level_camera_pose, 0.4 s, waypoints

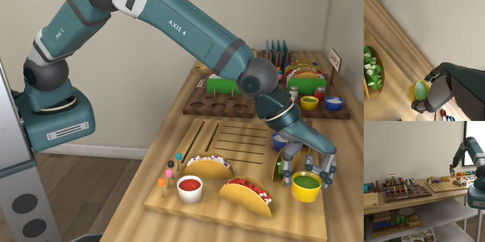R 228 406 483, -5 99 -16, 96 1 -27, 34, tips 15 12 124, 16 78 125, 6 45 63. Base. Camera 495, -3 46 89, 100 6 0
R557601371495599484596501473034t500500500i500500500m500500500 B500500500

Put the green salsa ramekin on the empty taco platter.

R550589403497599483599501489019t501512499i501489498
